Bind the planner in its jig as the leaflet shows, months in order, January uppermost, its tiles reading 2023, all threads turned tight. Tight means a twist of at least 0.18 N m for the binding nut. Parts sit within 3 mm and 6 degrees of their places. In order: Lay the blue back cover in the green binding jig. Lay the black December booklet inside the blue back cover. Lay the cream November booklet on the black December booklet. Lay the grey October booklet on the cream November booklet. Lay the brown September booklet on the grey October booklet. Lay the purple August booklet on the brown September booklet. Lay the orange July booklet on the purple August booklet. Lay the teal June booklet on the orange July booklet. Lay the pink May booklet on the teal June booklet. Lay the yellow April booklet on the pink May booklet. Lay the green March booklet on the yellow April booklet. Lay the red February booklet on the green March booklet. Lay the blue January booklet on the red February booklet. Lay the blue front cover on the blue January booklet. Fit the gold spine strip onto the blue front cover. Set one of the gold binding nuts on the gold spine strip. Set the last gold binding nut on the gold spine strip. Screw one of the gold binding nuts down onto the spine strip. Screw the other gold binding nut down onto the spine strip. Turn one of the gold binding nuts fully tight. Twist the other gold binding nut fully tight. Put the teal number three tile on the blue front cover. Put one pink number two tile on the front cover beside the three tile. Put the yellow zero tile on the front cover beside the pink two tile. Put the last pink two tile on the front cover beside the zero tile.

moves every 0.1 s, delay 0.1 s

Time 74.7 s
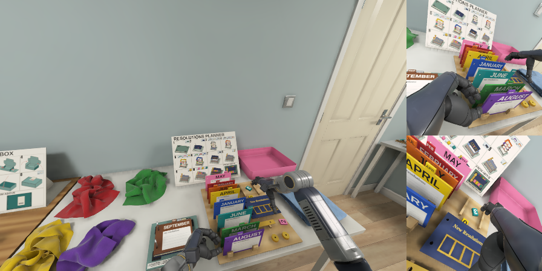C524 R568637368500600500479500598096t515464606i521630607m504630608r488631605l470623586e595621277 L510635318581556517521500402011t515466624i523440625m506440625r490459566l479460559e420642236 E488524

hold
hold
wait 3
L498499499
hold
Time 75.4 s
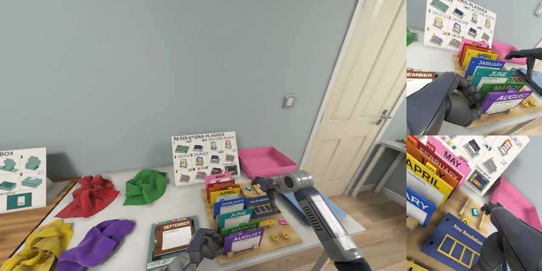C524 R568637368500600500479500598096t515464606i521630607m504630608r488631605l470623586e595621277 L511636319581556518522500402011t515466624i523440625m506440625r490459566l479460559e422643236 E488524

hold
hold
L506504500
L512508501
L511508501
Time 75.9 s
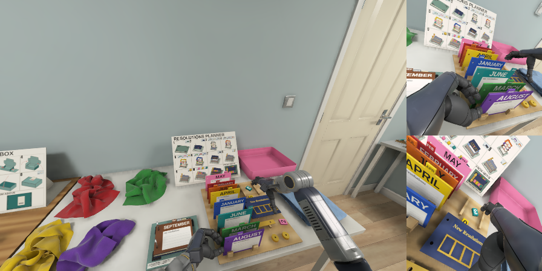C524 R568637368500600500479500598096t515464606i521630607m504630608r488631605l470623586e595621277 L512637319581556518522500402011t515466624i523440625m506440625r490459566l479460559e423643236 E488524

L507505501
L504502500
Lt500496500i501501501m500504500
Li501502501m500505500
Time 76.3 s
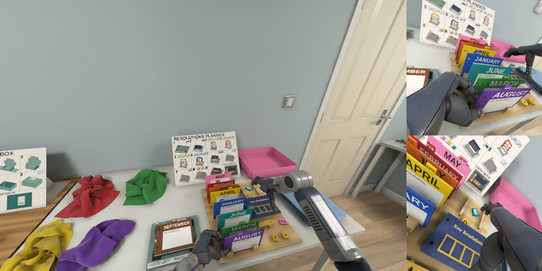C524 R568637368500600500479500598096t515464606i521630607m504630608r488631605l470623586e595621277 L516639320581556518522500402010t515466624i523442625m506440625r490459566l479460559e426644236 E488524

Lt500496500i501503501m500505500
Lt500496500i500505500m500505500
Lt500496500i500506500m500505500
Lt500498499i499502499m500502499
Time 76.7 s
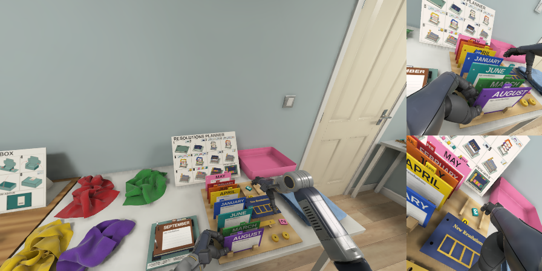C524 R568637368500600500479500598096t515464606i521630607m504630608r488631605l470623586e595621277 L516640320581556518522500402003t515462624i524445626m506445626r490459566l479460559e426644236 E488524

Lt501491497i499504498m499503498r500500499l500500499
Lt502484494i498506497m499506496r500500497l500500497
Lt502483493i498507497m499507496l501500497
Lt502483494i498508497m500508496r500500497
